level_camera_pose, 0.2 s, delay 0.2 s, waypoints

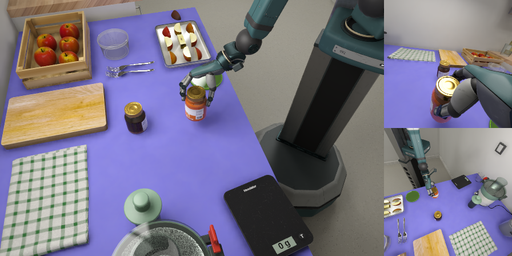R 9 684 646, -20 86 -46, -96 -6 29, 63, tips 15 9 125, 21 86 126, 4 87 125. Camera 809, -1 79 61, 100 1 0
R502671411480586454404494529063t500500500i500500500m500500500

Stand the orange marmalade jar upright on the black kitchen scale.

R515671389490586451401495511048t503534493i499478497m501486498
